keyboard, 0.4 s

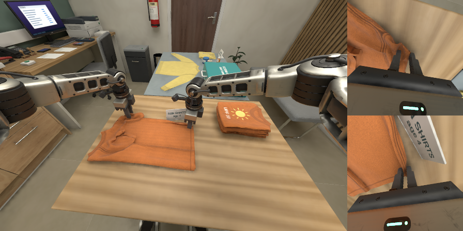R 80 437 363, -1 100 0, 27 0 96, 11. L -234 435 437, 0 100 0, 9 0 100, 23. Base. Head 0 46. Camera 452, 0 72 70, 100 0 0

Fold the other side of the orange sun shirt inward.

R> d1 x6 L> x4
